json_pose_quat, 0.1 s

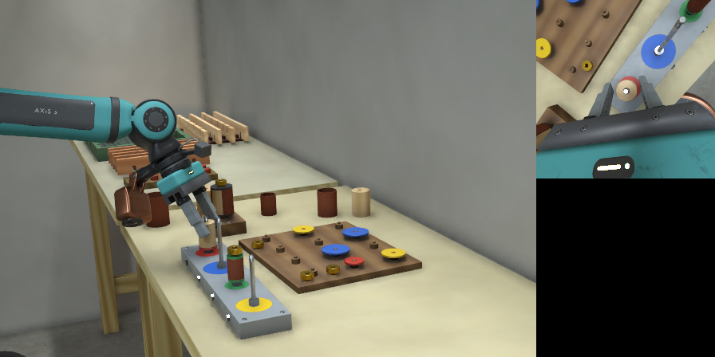R 481 -15 80, 40 -25 -88, -53 -85 0, 46. Camera 338 -1430 517, 18 95 -24, 98 -19 -5
{"arm": {"position": [0.481, -0.015, 0.080], "rotation": [0.068, 0.932, -0.268, 0.234], "gripper": 0.046}}

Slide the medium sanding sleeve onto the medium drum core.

{"arm": {"position": [0.480, -0.015, 0.093], "rotation": [0.065, 0.934, -0.269, 0.226]}}
